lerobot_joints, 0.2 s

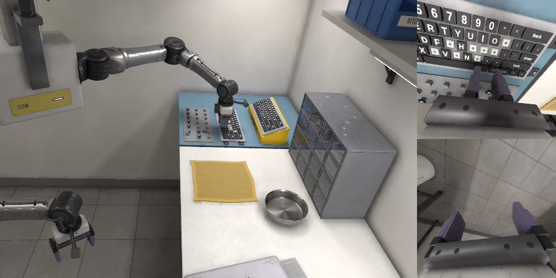R joints 52 17 -59 81 51 -99 51, 561 -83 695, 0 0 -100, 0 -100 0, 94. L joints 76 97 -93 85 93 -74 45, 328 708 794, 0 1 -100, 84 -54 0, 24. Torso joints 197. Camera 1301 -225 1591, -63 55 -55, 61 79 9
{"right_j1.pos": 51.5, "right_j2.pos": 17.2, "right_j3.pos": -59.2, "right_j4.pos": 81.1, "right_j5.pos": 50.9, "right_j6.pos": -98.5, "right_j7.pos": 50.7, "right_grip.pos": 100, "left_j1.pos": 76.5, "left_j2.pos": 96.6, "left_j3.pos": -93.0, "left_j4.pos": 85.0, "left_j5.pos": 92.7, "left_j6.pos": -73.7, "left_j7.pos": 45.4, "left_grip.pos": 26, "t1.pos": 196.7}

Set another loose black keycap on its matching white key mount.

{"right_j1.pos": 51.5, "right_j2.pos": 17.1, "right_j3.pos": -59.3, "right_j4.pos": 81.0, "right_j5.pos": 50.8, "right_j6.pos": -98.4, "right_j7.pos": 50.7, "right_grip.pos": 100, "left_j1.pos": 79.6, "left_j2.pos": 100.5, "left_j3.pos": -95.9, "left_j4.pos": 97.3, "left_j5.pos": 89.7, "left_j6.pos": -73.7, "left_j7.pos": 54.2, "left_grip.pos": 26, "t1.pos": 197.1}
